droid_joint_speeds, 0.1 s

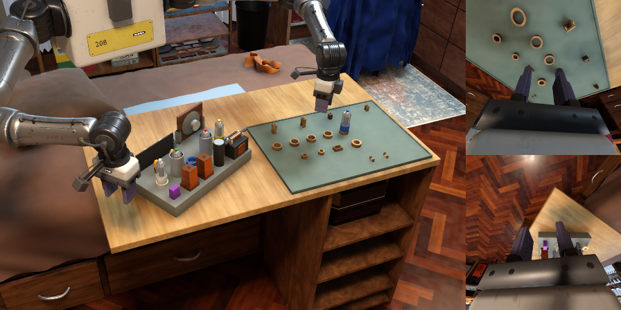R joints 75 40 -75 90 78 -95 108, 579 -236 979, 0 0 -100, -87 -49 0, 42. L joints 78 73 -92 95 85 -76 -125, 478 491 921, 0 -1 -100, -54 84 0, 40. Torso joints 344. Base. Camera 1488 -525 1829, -65 43 -62, 55 84 1

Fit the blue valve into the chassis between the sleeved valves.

[0.05, 0.01, 0.02, 0.02, 0.04, -0.05, 0.01, 0.55, 0.18, -0.03, -0.22, -0.69, 0.23, 0.08, -0.68, 0.58, -0.034, 0.000, 0.000, 0.00]
